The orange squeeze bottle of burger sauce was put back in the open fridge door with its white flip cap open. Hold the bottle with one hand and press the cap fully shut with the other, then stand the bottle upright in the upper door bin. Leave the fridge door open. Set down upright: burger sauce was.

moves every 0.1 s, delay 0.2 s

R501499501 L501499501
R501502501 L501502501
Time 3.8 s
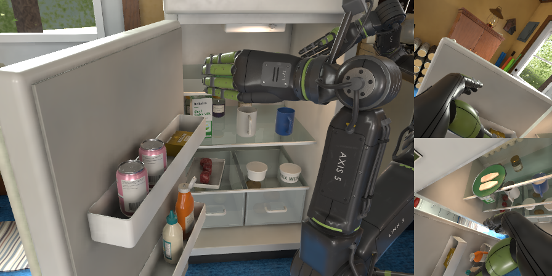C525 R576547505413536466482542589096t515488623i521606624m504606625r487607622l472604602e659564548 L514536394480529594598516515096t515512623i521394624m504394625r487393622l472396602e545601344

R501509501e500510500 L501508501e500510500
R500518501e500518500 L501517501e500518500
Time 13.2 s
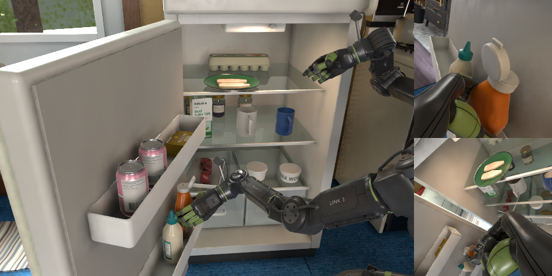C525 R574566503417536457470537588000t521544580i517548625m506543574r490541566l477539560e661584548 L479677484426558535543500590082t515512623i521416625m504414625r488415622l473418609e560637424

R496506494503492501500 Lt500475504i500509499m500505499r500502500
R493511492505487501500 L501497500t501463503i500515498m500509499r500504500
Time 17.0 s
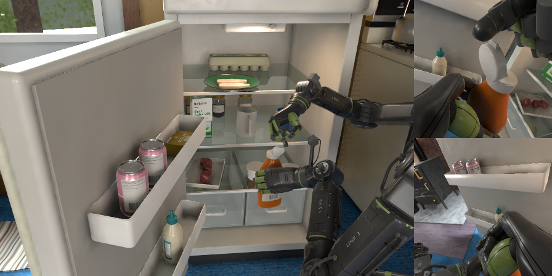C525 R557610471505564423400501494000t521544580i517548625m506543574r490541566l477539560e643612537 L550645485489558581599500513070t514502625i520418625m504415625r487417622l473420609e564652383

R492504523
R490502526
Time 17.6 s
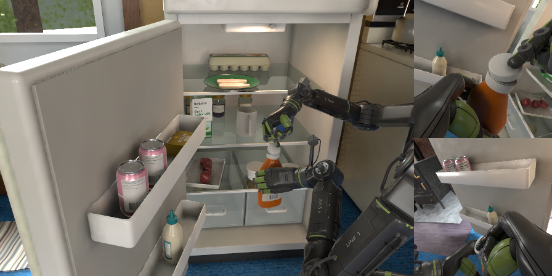C525 R552615485505564423400500494000t521544580i517548625m506543574r490541566l477539560e644614536 L550645485489558581599500513070t514502625i520418625m503415625r487417622l473420609e564652383

hold
hold
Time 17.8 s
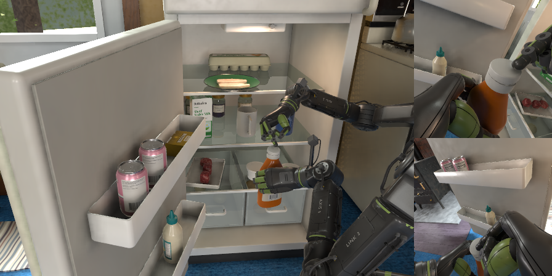C525 R552616486505564423400500494000t521544580i517548625m506543574r490541566l477539560e644614536 L550645485489558581599500513070t514502625i520418625m503415625r487417622l473420609e564652383

hold
R500501500
R500502500
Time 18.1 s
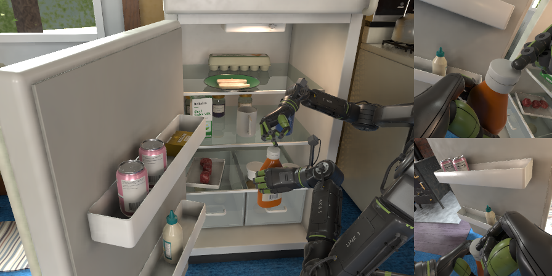C525 R552616485505564423400500494000t521544580i517548625m506543574r490541566l477539560e644614536 L550645485489558581599500513070t514502625i520418625m503415625r487417622l473420609e564652383

R501503499
R501503499
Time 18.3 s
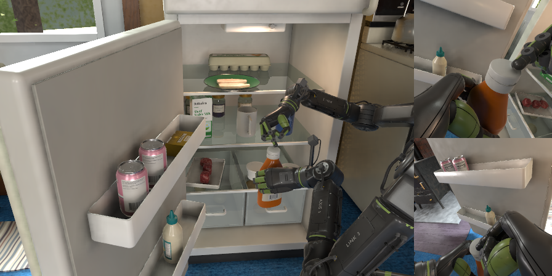C525 R552617486505564423400500494000t521544580i517548625m506543574r490541566l477539560e644615536 L550645485489558581599500513070t514502625i520418625m503415625r487417622l473420609e564652383

R501503499
R501504500
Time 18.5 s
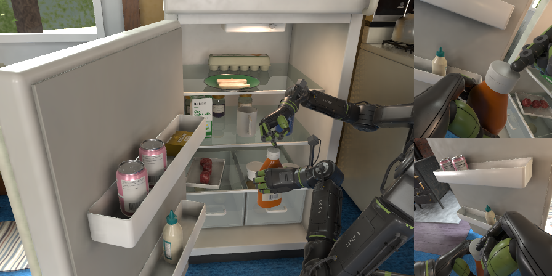C525 R552617486505564423400500494000t521544580i517548625m506543574r490541566l477539560e644615536 L550645485489558581599500513070t514502625i520418625m503415625r487417622l473420609e564652383

R501498499 L501497499
hold
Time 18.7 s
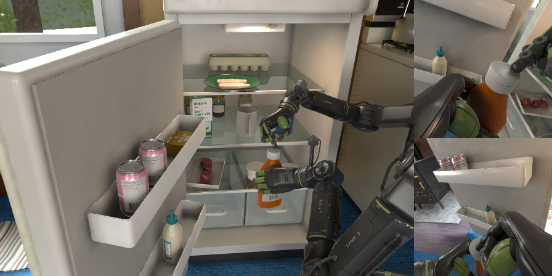C525 R552618486505564423400500494000t521544580i517547624m506543574r490541566l477539560e644615536 L550645485489558581599500513070t513502625i520419625m503415625r487417622l473420609e564652382

R501498499 Lt504471501r501507499
hold
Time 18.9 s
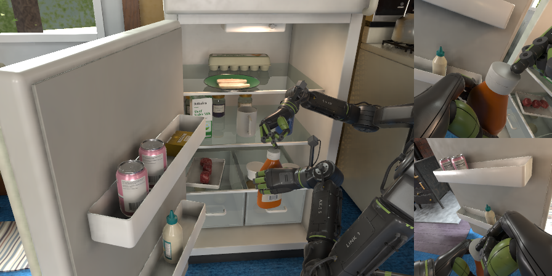C525 R552617486505564423400500494000t521544580i517547624m506543574r490541566l477539560e644615536 L550645485489558581599500513070t513502625i520419625m503415625r487417622l473420609e564652382

hold
hold
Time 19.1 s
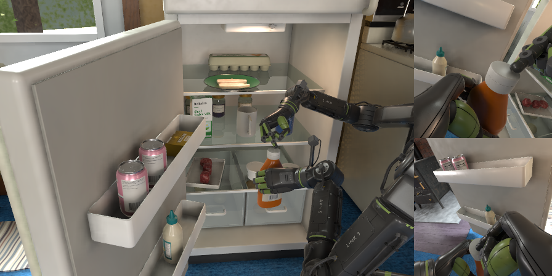C525 R552617486505564423400500494000t521544580i517548624m506543574r490541566l477539560e644615536 L550645485489558581599500513070t514502625i520419625m503415625r487417622l473420609e564652382

R501494499
R500487499
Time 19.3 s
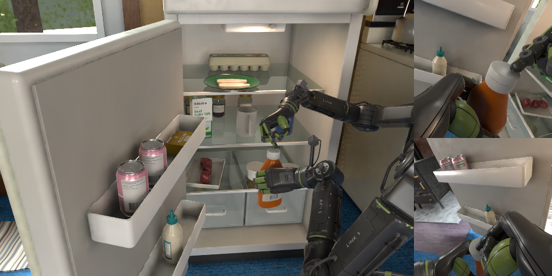C525 R552617486505564423400500494000t521544580i517548625m506543574r490541566l477539560e644615536 L550645485489558581599500513070t514502625i520419625m503416625r487418622l473420609e564652382

R500481499
R500480500
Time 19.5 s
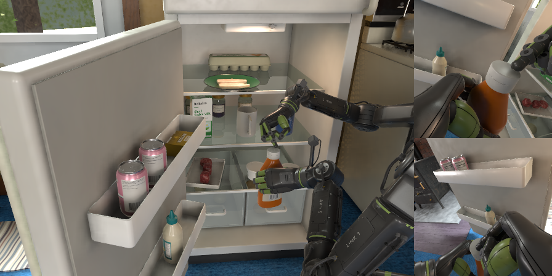C525 R552615486505564423400501494000t521544580i517548625m506543574r490541566l477539560e644614536 L550645485489558581599500513070t515502625i520419625m503416625r487418622l473420609e564652382

R500487500
hold
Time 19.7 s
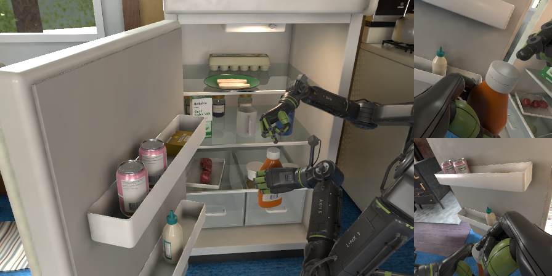C525 R552611486505564423400501494000t521544580i517548625m506543574r490541566l477539560e643612537 L550645485489558581599500513070t515502625i520419625m503416625r487418622l473420609e564652382

R501498499
hold
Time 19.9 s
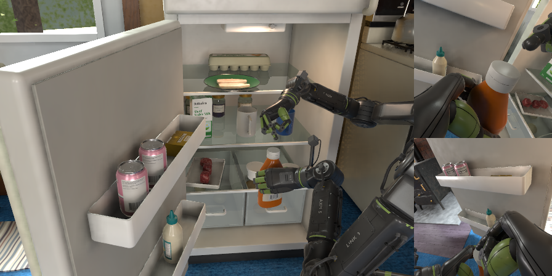C525 R551610486505564423400500494000t521544580i517548625m506543574r490541566l477539560e642611537 L550645485489558581599500513070t515502625i520419625m503416625r487418622l473420609e564652382

R502499500 L500497499t500471501m501511499r501507500
R507498502499503500500 L496490498500498500500
R515497503497507499500 L491480496500495500500
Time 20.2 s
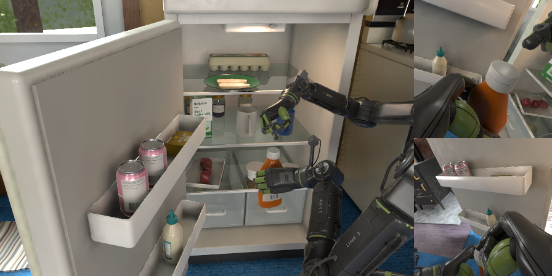C525 R552610485505564423400500494000t521544580i517548625m506543574r490541566l477539560e642611537 L550645485489558581599500513070t515502625i520419625m503416625r487418622l473420609e564652383

R523495505496511499500 L485469495500493500500
R529494507495514499500 L480461494500491500500e488491524
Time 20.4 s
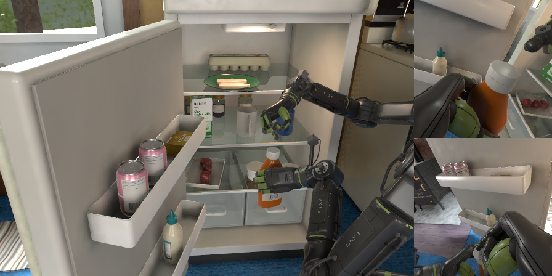C525 R553610486503563422400501497000t521544580i517548625m506543574r490541566l477539560e647612538 L549643484487558581599500515070t514502625i520419625m503416626r487418622l473420609e563652385

R532493508494515498500 L478456493500489500500e485488529
R533493508494516498500 L477454492499488501500e483485533
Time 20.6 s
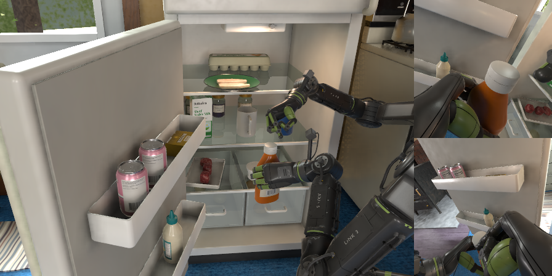C525 R558609488496560420400502507000t521544580i517548625m506543574r490541566l477539560e655613541 L545636483483558580598500521070t514503625i520419625m503416626r487418622l473420609e561650389

R531493507495515498500 L476453492499489501500e483482533
R528494506495513499500 L475453491500489500500e482478532
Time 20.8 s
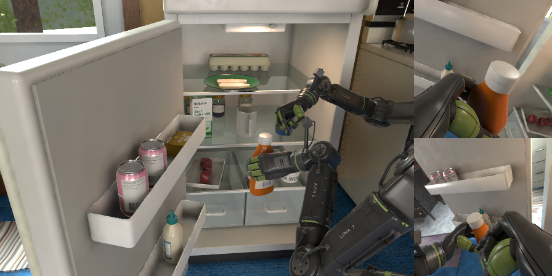C525 R565607489487556419402504518000t521544580i517548625m506543574r490541566l477539560e666612543 L539627482476558578596500529070t514503625i520419625m503416626r487418622l473420609e557647396

R520495504496509499500 L476452492500488500500e499487541
R513497502498505499500 L476452493500488501500e522497553
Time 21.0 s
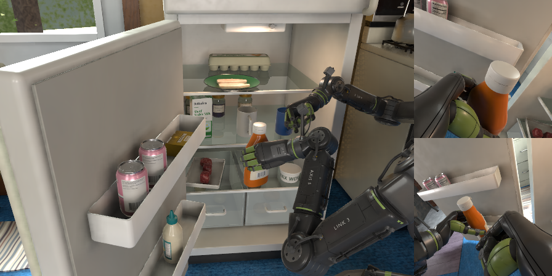C525 R571606491478554418405506529000t521544580i517548625m506543574r490541566l477539560e675611544 L534617480470559575593501537070t514503625i520419625m503416626r487418622l473420609e553642403

R507498500499502499500 L476453492500488501500e530494557
L476455491499488500500e523484554
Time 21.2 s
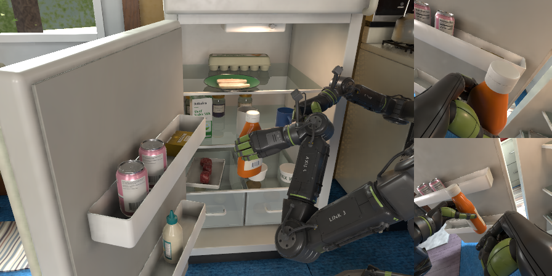C525 R575605492474552419407507535000t521544580i517548625m506543574r490541566l477539560e679610544 L528607478464559572590501544070t514503625i520419625m503416626r487418622l473420609e557641414

R500499499500500500500 L476454491499488500500e511474547
L476454490500488501500e501467537
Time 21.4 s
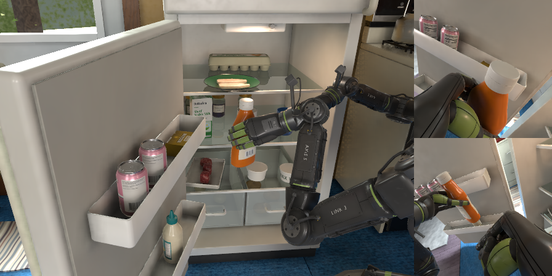C525 R576605492473551419407508536000t521544580i517548625m506543574r490541566l477539560e679610544 L524600477459559570587501550070t514503625i520419625m503416626r487418622l473420609e561640420

L473455489500486502500e492465527
L470459488500485501500e486464519
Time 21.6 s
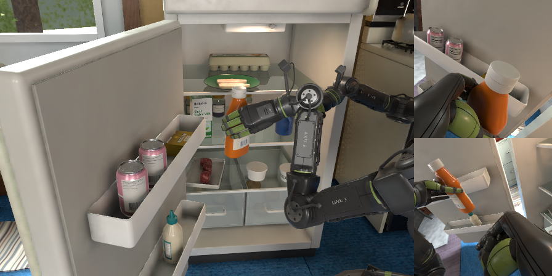C525 R576605492473551418407508536000t521544580i517548625m506543574r490541566l477539560e679610544 L518591475454560566582501557070t514503625i520419625m503416626r487418622l473420609e563634431

L466465486500484501500e481467509
L464472484500483501500e477471500
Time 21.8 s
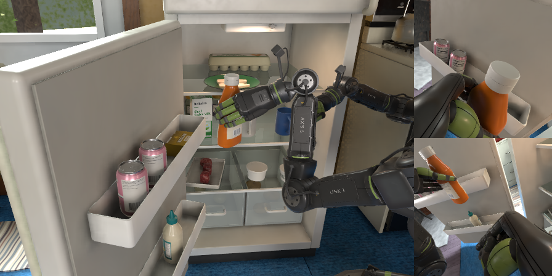C525 R576605493473551419407508536000t521544580i517548625m506543574r490541566l477539560e679610544 L511580472445559559574502567070t514503625i520419625m503416626r487418622l473420609e560623439

L463481482500482501500e476477492
L463488482500482501500e477480489
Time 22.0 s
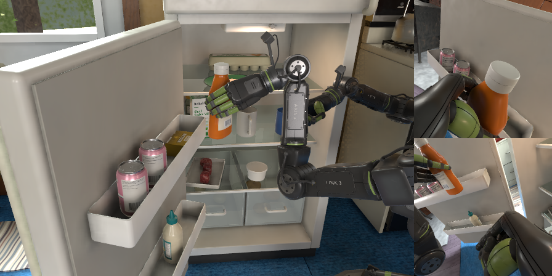C525 R576605493473551419407508536000t521544580i517548625m506543574r490541566l477539560e679610544 L503573469439560552566502575070t514503625i520419625m503416626r487418622l473420609e555616439

L463494481500482501500e482485490
L464497481500482501500e490487496
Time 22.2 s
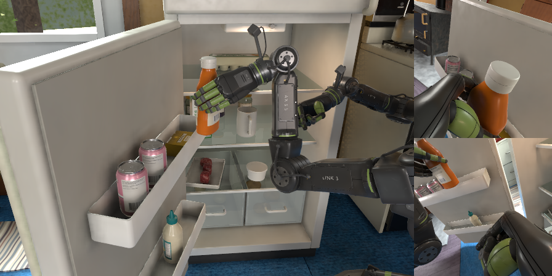C525 R576605492473551419407508536000t521544580i517548625m506543574r490541566l477539560e679610544 L494570465432560543555502584070t514503625i520419625m503416626r487418622l473420609e550612437

R501498499 L466498482500483501500e493486499
L469500484500485500500
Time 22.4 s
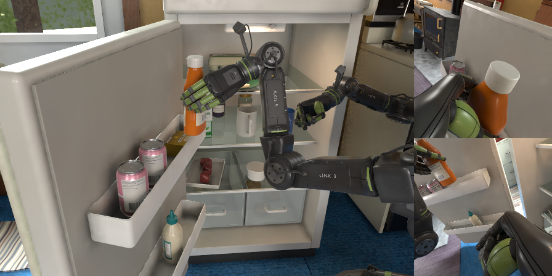C525 R576605492473551419407508536000t521544580i517548625m506543574r490541566l477539560e679610544 L486570461427560533543503590070t514503625i520419625m503416626r487418622l473420609e547609436

L476508488500489500500
L484516491500492501500t502471501m501510498r500507499
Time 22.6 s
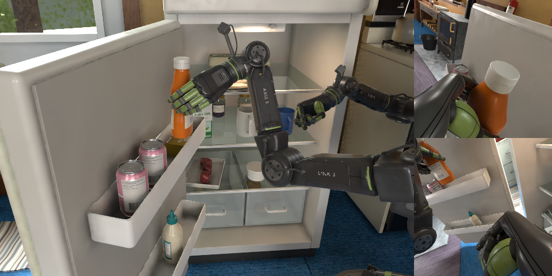C525 R576605492473551419407508536000t521544580i517548625m506543574r490541566l477539560e679610544 L478570458423559523531503595070t514503625i520419625m503416626r487418622l473420609e546606435

L493519495
L499515498500499500500
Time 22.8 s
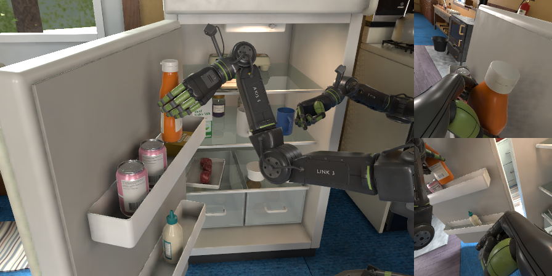C525 R576605492473551419407508536000t521544580i517548625m506543574r490541566l477539560e679610544 L474572455422560518525503597070t514503625i520419625m504416626r487418622l473420609e545605435

L502507500
hold
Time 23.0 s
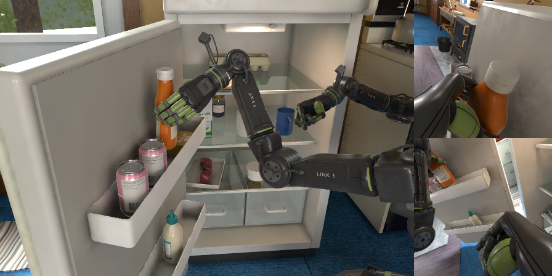C525 R576605492473551419407508536000t521544580i517548625m506543574r490541566l477539560e679610544 L471578454421559515521504598070t515503625i520419625m504416626r487418622l473420609e546609433

L502498499
hold
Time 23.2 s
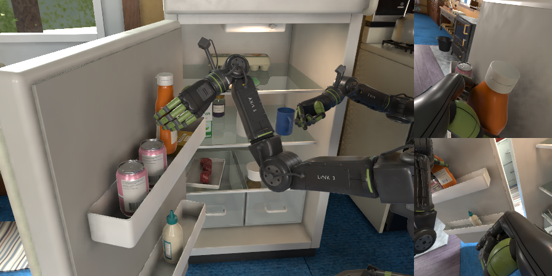C525 R576605492473551419407508536000t521544580i517548625m506543574r490541566l477539560e679610544 L471579454421559515521504598070t515503625i520419625m504416626r487418622l473420609e546610433

L501499499
L502504501499500500500
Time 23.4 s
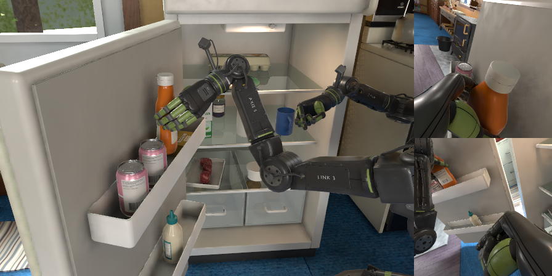C525 R576605492473551419407508536000t521544580i517548625m506543574r490541566l477539560e679610544 L472579454421559515521504598070t515503625i520419625m504416626r487418622l473420609e546610433

L503512502499500499500
L503518502499500499500
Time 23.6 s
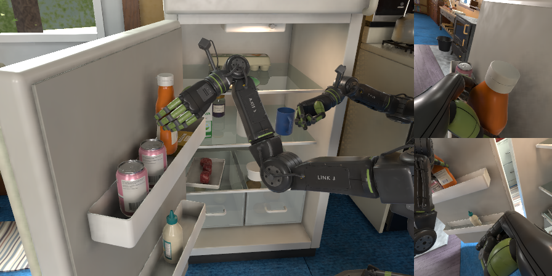C525 R576605492473551419407508536000t521544580i517548625m506543574r490541566l477539560e679610544 L472580454421559515521504598070t515503625i520419625m504416626r487418622l473420609e546611433

L503520501
L502519500
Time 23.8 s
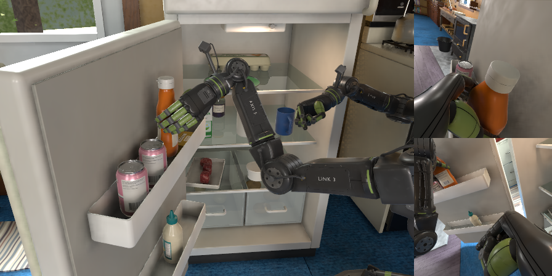C525 R576605492473551419407508536000t521544580i517548625m506543574r490541566l477539560e679610544 L472584455421560514521505598070t515503625i520419625m504416626r487418622l473420609e548614433

L502516499
L501512499
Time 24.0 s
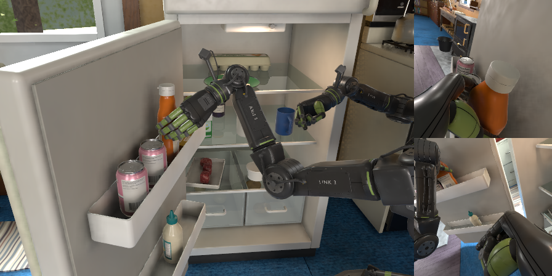C525 R576605492473551419407508536000t521544580i517548625m506543574r490541566l477539560e679610544 L472589455422560514521505598070t515503625i520419625m504416626r487418622l473420609e549617432

L501506499500501500500
L501505500
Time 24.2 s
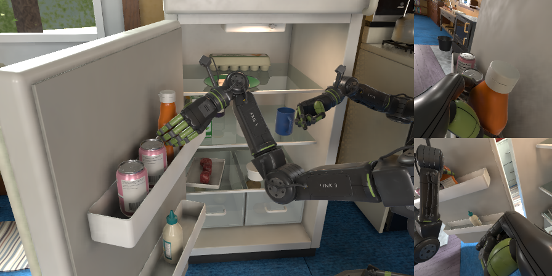C525 R576605492473551419407508536000t521544580i517548625m506543574r490541566l477539560e679610544 L472592455421560514521505598070t515503625i520419625m504416626r487418622l473420609e550619431

Lt497471500
hold
